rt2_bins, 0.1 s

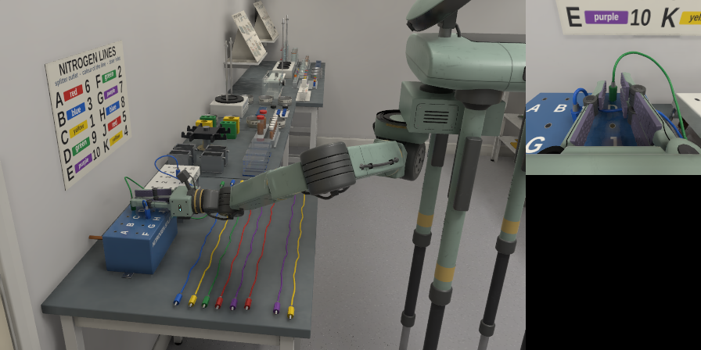R 889 104 890, 100 1 -5, 1 -100 0, 22. Base. Camera 417 1201 1443, 12 -91 -38, -99 -14 1

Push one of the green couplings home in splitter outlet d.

0 116 127 133 128 129 129 208 128 128 128
